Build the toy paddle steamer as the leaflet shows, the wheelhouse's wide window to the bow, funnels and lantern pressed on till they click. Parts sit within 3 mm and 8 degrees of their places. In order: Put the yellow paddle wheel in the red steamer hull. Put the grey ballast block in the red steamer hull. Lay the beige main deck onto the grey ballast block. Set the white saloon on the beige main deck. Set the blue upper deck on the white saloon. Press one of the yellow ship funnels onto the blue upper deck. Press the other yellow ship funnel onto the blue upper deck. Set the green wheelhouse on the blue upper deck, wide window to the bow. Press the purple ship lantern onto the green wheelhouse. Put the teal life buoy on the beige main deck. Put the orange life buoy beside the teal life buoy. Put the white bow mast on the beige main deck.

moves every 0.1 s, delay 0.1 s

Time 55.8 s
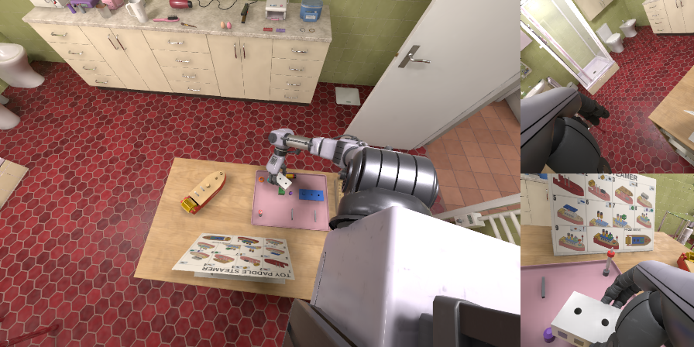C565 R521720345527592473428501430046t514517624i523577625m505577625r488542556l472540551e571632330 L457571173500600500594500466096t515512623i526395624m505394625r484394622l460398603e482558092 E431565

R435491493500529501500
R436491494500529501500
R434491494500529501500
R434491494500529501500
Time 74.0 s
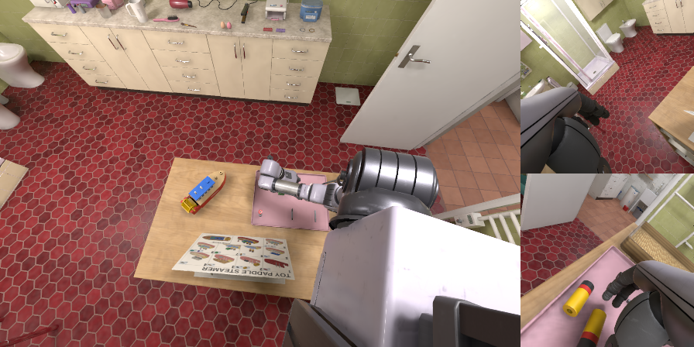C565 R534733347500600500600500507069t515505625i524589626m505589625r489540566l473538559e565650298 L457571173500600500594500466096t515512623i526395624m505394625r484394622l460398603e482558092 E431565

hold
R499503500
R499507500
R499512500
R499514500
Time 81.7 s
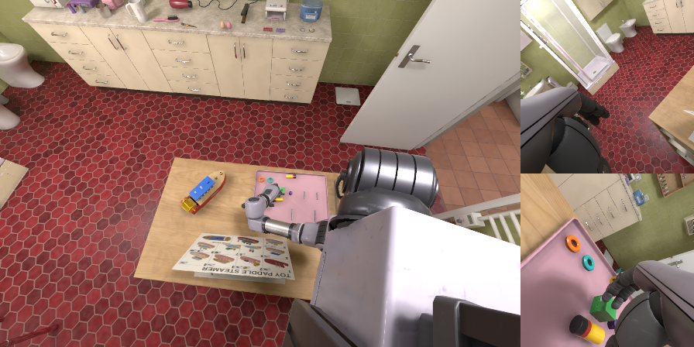C565 R517731323545589497517495598063t515508624i524586626m505586626r489540566l473538559e556653266 L457571173500600500594500466096t515512623i526395624m505394625r484394622l460398603e482558092 E431565

R498505500497486497500
R499503499498491498500
hold
hold
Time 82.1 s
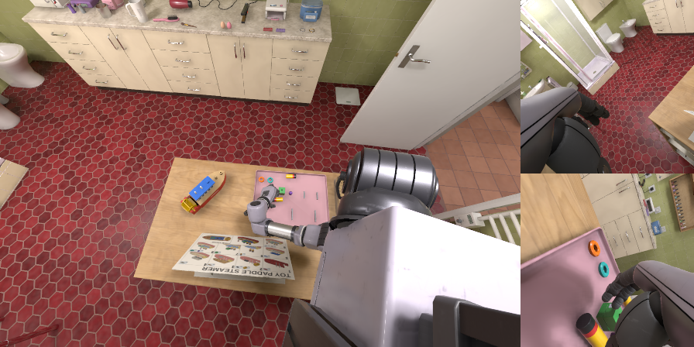C565 R516733323550586503495500600063t515508624i524586626m505586626r489540566l473538559e558652265 L457571173500600500594500466096t515512623i526395624m505394625r484394622l460398603e482558092 E431565

hold
R501504501t500504500i500497500m500496500
R502507501500499501500t500508500i499494500m500493500
R503512501t500510500i499491500m500490500
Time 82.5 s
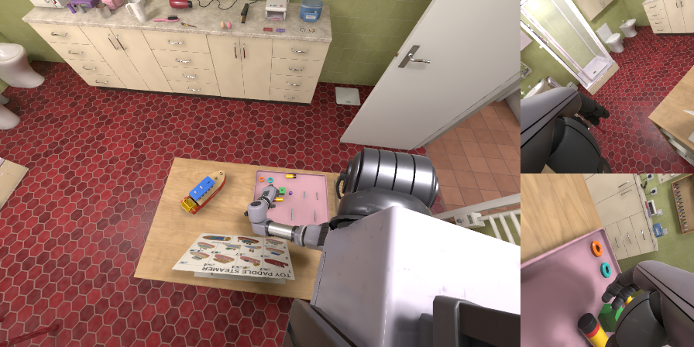C565 R516734323550586503494500600059t515510624i524584626m505584626r489540566l473538559e558652265 L457571173500600500594500466096t515512623i526395624m505394625r484394622l460398603e482558092 E431565

R504515501t500505500i499490500m500495500
R503514501t500504500i500495500m500495500
R502510501t500503500i500496500m500496500
Rt500503500
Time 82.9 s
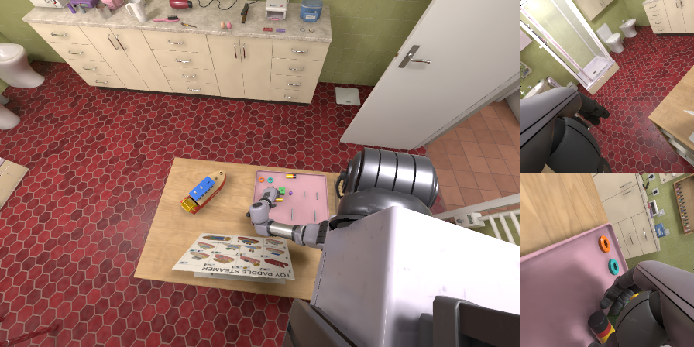C565 R517740323550587504493500600042t515517624i523574626m505575626r489540566l473538559e557653267 L457571173500600500594500466096t515512623i526395624m505394625r484394622l460398603e482558092 E431565

Ri500498500
R501502498t501509499i500496499m500495499r500500498l500500499
Rt500501500i500501500m500500499r500500501l500500501
Ri500498500m500499500r500500501l500500501
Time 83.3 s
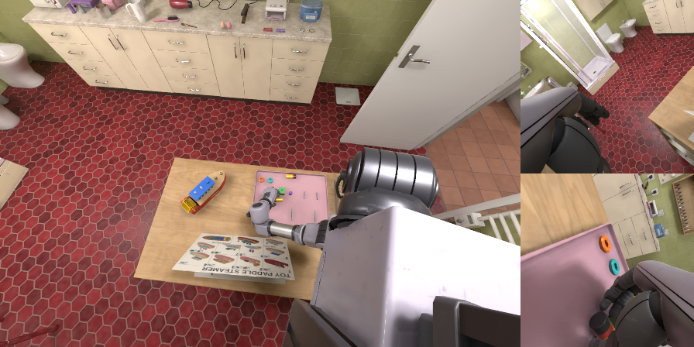C565 R517740324549587504493499600033t516523624i523572625m505571625r489540565l473538559e557653267 L457571173500600500594500466096t515512623i526395624m505394625r484394622l460398603e482558092 E431565

Rt499500500i500496500m500496500
Rt500504500m500496500
Ri500495500m500495500
Rt500504501i499494500m500496501
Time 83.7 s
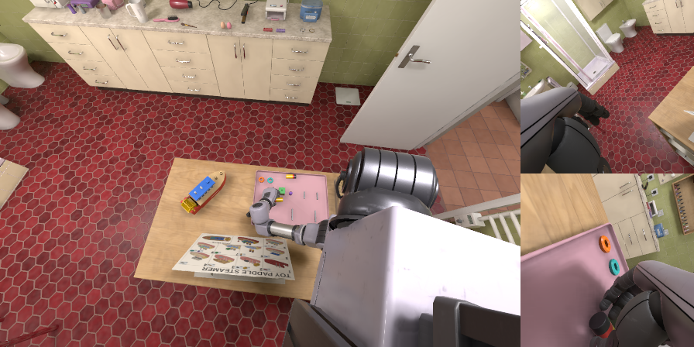C565 R517740324549587504493499600030t515524624i523572626m505567625r489540566l473538560e557653267 L457571173500600500594500466096t515512623i526395624m505394625r484394622l460398603e482558092 E431565

Rt500503500m500496500
Rt500504500i499493499m500495500
Rt500505500i499492499m500494500
Rt500499500i499492499m500499500
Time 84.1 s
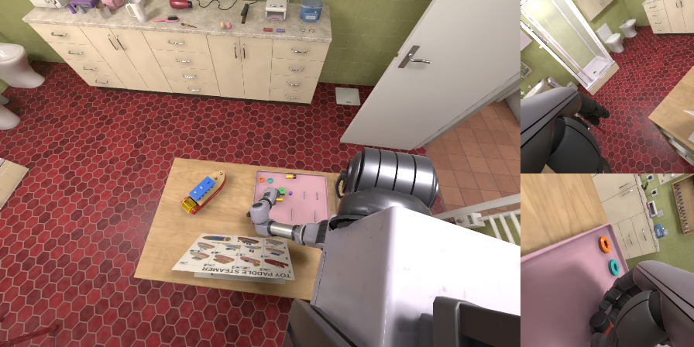C565 R517740324549587505493499600023t515528624i522569626m505563626r489540566l473538560e557653267 L457571173500600500594500466096t515512623i526395624m505394625r484394622l460398603e482558092 E431565

Rt500499500i499493500
Ri499494500m500500499
Ri499493500
Ri499491499
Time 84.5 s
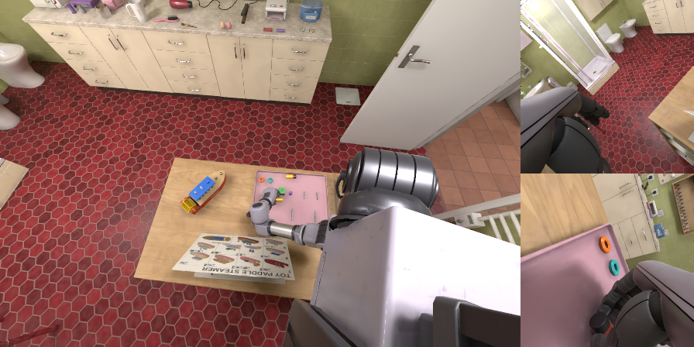C565 R517740324549587504493499600022t515526625i522564626m505563626r489540566l473538560e557653267 L457571173500600500594500466096t515512623i526395624m505394625r484394622l460398603e482558092 E431565

Rt500508498i499493498m500497499l500500499
Rt502523493i499486495m500490496r500500497l500500498
Rt504536485i498480491m500484492l500500497
R501502497t505538483i498476490m500482491r500500497
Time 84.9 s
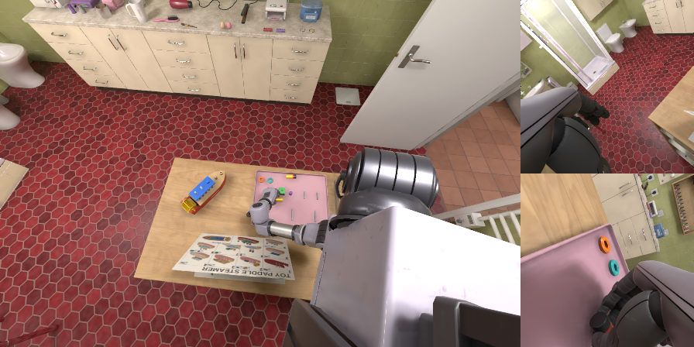C565 R517740324549587505493499600017t515529624i522562627m505561625r489540565l473538558e557653267 L457571173500600500594500466096t515512623i526395624m505394625r484394622l460398603e482558092 E431565

R499499498499500501500i498476490r500500497l500500498
R495493498498499502500r500500497l500500498
R485484500496497507500t506535485i498479491m500484493r500500497l500500498
R473477502494495512500t505527490i499483494m500488495r500500497l500500498
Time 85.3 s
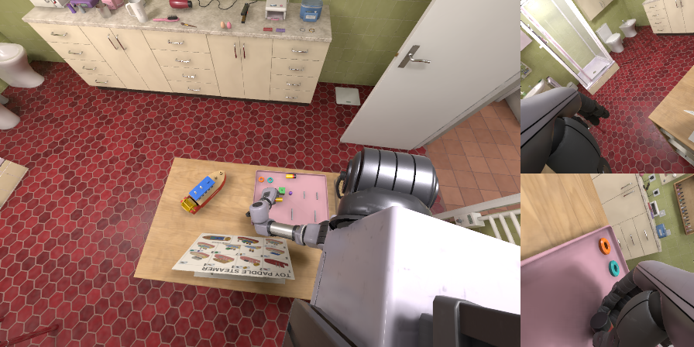C565 R515738323547588503492501600016t514530624i522561626m505560624r489540561l473538556e557653267 L457571173500600500594500466096t515512623i526395624m505394625r484394622l460398603e482558092 E431565

R462474503492493517500l500501498
R452472504490491521500r500501497l500501498
R448473504489490523500l500501498
R449475505489490523500t505531487i498481492m500487494l500501498
